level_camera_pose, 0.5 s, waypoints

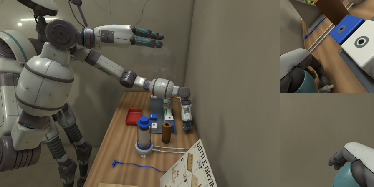R 6 76 602, 63 21 75, 77 -1 -64, 119, tips 21 -14 152, 30 130 154, 6 130 155. L 324 723 914, 23 97 -3, 13 0 99, 0, tips 23 -44 131, 30 -71 134, 9 -54 88. Base. Camera 724, 0 44 90, 100 1 0
R501519401563521575577499436119t500500500i500500500m500500500 L581681478523597497513500599000t500500500i500500500m500500500 B500500500

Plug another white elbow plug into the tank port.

Lt503488496i500513494m500500492
